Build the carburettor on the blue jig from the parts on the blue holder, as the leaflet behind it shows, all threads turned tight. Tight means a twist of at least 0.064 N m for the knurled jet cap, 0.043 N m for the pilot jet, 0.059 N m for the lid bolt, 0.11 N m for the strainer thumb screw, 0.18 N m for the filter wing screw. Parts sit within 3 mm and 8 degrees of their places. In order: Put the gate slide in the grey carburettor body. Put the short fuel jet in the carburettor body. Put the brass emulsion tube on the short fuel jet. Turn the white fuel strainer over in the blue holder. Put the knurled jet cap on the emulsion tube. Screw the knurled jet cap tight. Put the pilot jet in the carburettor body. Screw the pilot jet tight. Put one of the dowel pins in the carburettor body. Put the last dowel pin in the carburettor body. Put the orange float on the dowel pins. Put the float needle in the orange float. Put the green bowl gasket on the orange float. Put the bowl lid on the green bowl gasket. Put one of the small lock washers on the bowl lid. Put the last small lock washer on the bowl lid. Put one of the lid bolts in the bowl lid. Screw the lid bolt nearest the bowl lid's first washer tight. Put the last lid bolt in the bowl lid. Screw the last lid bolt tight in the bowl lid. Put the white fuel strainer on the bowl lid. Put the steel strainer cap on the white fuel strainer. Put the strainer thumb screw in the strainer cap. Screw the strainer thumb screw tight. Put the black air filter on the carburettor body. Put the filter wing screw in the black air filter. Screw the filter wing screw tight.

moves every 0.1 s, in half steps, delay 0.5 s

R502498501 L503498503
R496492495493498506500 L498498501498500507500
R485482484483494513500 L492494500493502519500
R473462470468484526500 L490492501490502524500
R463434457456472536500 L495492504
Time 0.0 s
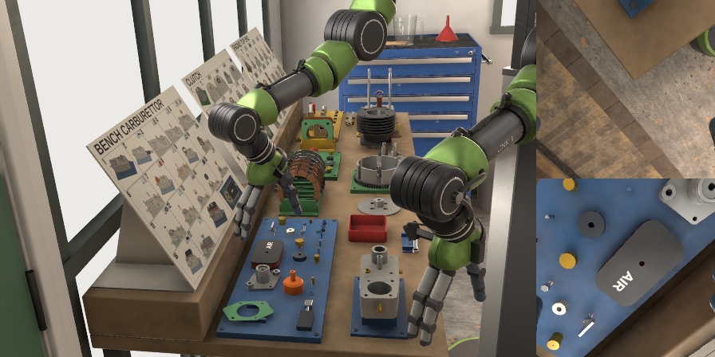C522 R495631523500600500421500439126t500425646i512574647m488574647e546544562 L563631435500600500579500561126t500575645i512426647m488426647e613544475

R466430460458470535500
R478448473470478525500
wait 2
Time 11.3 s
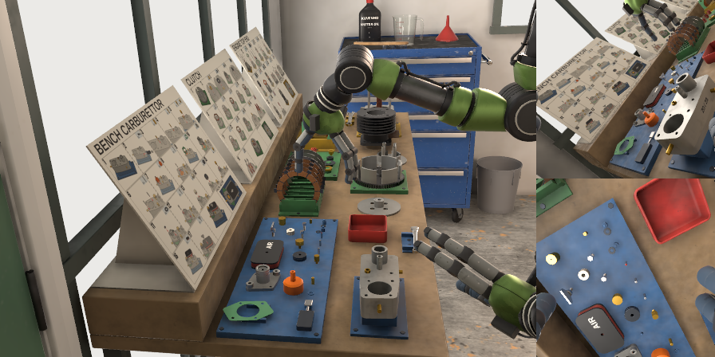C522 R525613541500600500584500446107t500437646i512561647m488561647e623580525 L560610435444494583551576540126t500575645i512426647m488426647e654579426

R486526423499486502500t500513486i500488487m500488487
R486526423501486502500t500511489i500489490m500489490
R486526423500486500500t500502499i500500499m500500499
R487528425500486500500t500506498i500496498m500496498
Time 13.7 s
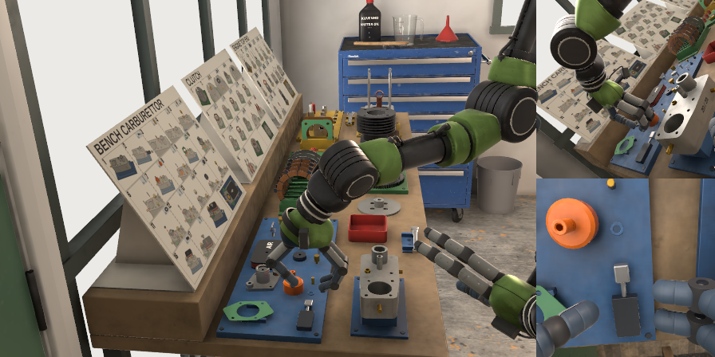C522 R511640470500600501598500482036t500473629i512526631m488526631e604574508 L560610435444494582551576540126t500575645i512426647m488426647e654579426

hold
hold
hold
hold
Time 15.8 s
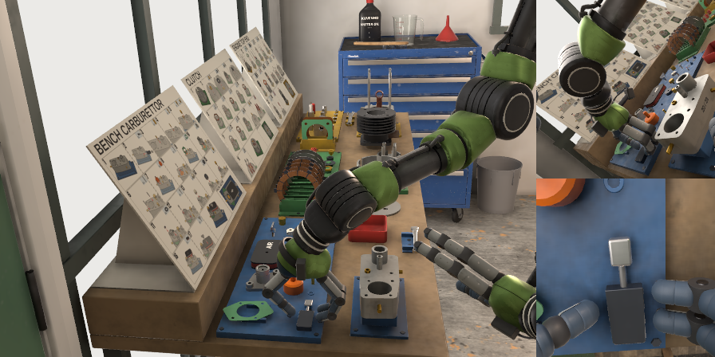C522 R509650464500600500599500483036t500473629i512526631m488526631e599571503 L560610435444494583551576540126t500575645i512426647m488426647e654579426

Ri500495500m500495500
Rt500504501i500495500m500495500
Rt500505500i500495500m500495500
Rt500505500i500495500m500495500
Rt500505500i500495500m500495500
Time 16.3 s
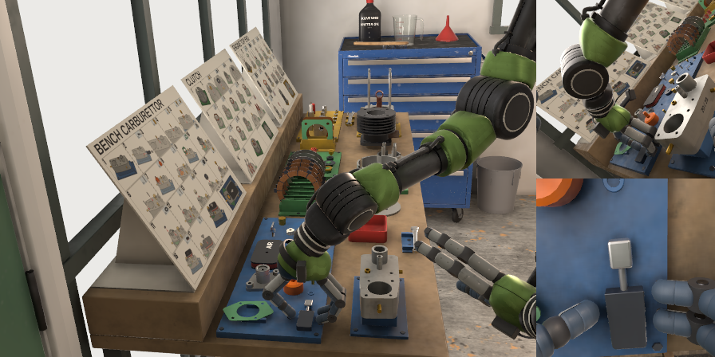C522 R509651464500600500599500483035t500473629i512526631m488526631e599571503 L560610435444494583551576540126t500575645i512426647m488426647e654579426

Rt500501500i500499500m500499500
Rt500502499i500498499m500498499
Rt500505497i500497498m500497498
hold
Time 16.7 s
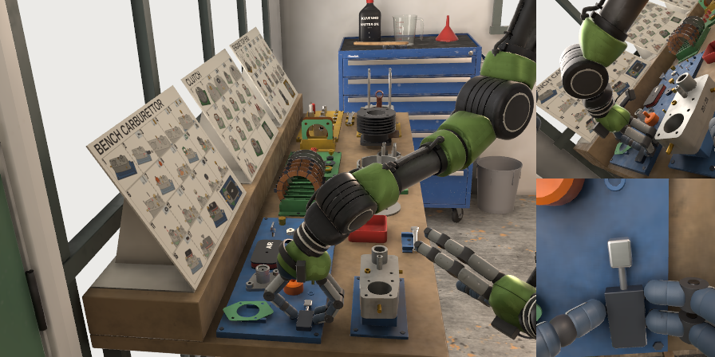C522 R509651464499600500599500483025t500478629i512520631m488520631e598571503 L560610435444494583551576540126t500575645i512426647m488426647e654579426

R502500501i500496498m500496498
R502494501
R502488501
R502476501
R502466499
R502470501
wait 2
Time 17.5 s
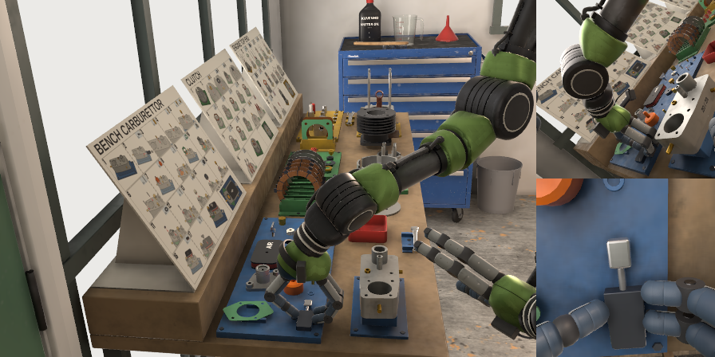C522 R509651464500600500599500483022t500480629i512519630m488519630e598571503 L560610435444494583551576540126t500575645i512426647m488426647e654579426

hold
hold
R497488518
R494476537
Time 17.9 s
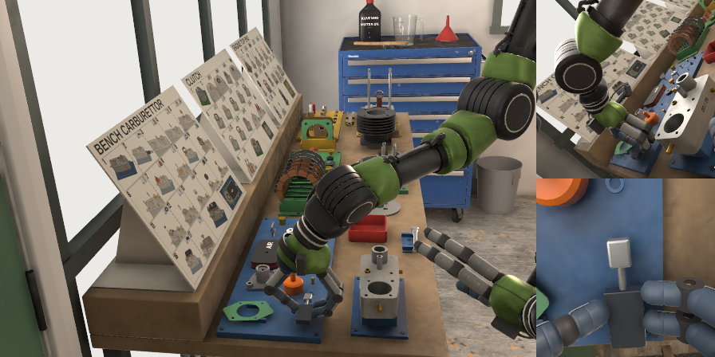C522 R509647464500600500599500483022t500480629i512519630m488519630e600572504 L560610435444494583551576540126t500575645i512426647m488426647e654579426

R503462568502500499500
R518456591
R536454604504500501500
R551458610
R565464608506500500500
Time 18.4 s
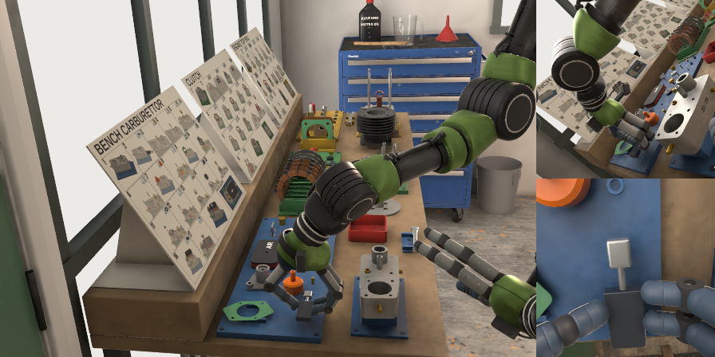C522 R509646464500600500599500483022t500480629i512519630m488519630e600572504 L560610435444494583551576540126t500575645i512426647m488426647e654579426

R574472604
R583480599506502500500
R590486595
R597496584506500500500
